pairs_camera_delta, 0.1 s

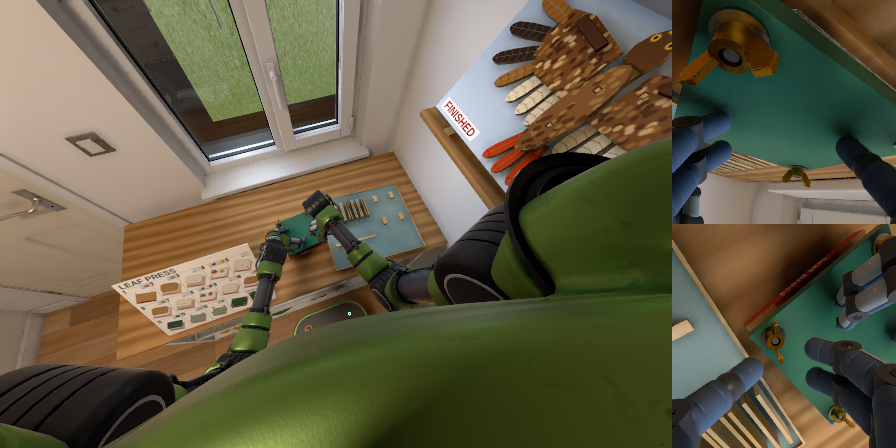R -64 36 943, -31 38 87, -95 -20 -25, 29, tips 0 -24 145, 12 23 147, -12 22 146. L -179 49 976, 40 -11 91, -83 -46 31, 74, tips 0 46 146, 12 -45 147, -12 -44 146. Base. Head -20 64. Camera 1771, 0 -43 -90

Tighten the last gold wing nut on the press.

R: position x=-5 y=+7 z=+1 rotation rx=-0.8 ry=-1.2 rz=-4.5 grip=+1 thumb thumb_x=+0 thumb_y=+0 thumb_z=+0 index index_x=+0 index_y=+0 index_z=-1 middle middle_x=+0 middle_y=+0 middle_z=+0 | L: position x=+0 y=+5 z=+8 rotation rx=-0.4 ry=-0.5 rz=+0.0 grip=+1 thumb thumb_x=+0 thumb_y=+1 thumb_z=+1 index index_x=+0 index_y=+1 index_z=+1 middle middle_x=+0 middle_y=-1 middle_z=+0 | base forward=+0 left=+0 turn_left=+0.0 | head pan=+0.1 tilt=+0.0
